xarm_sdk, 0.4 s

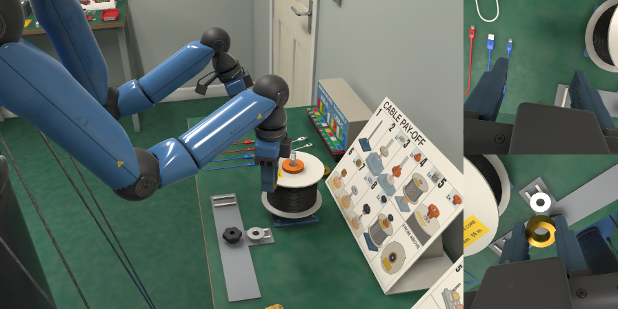R 511 -9 989, -1 0 -100, -41 -91 1, 31. L 511 270 1020, 35 -1 -94, 0 -100 0, 70. Base. Camera 325 -858 1630, 10 83 -54, 99 -14 -4
right.set_servo_cartesian([511.2, -9.3, 989.1, 179.6, 0.3, -24.0])
right.set_gripper_position(279)
left.set_servo_cartesian([511.1, 270.2, 1019.8, 179.7, -20.6, -0.1])
left.set_gripper_position(630)
base.move(0.0, 0.0, 0.0)

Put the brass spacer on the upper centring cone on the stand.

right.set_servo_cartesian([541.2, 26.8, 1005.7, 179.8, 0.2, -24.0])
right.set_gripper_position(190)
left.set_servo_cartesian([496.3, 303.5, 1019.3, 180.0, -24.3, -0.2])
base.move(-0.1, 0.0, 0.0)
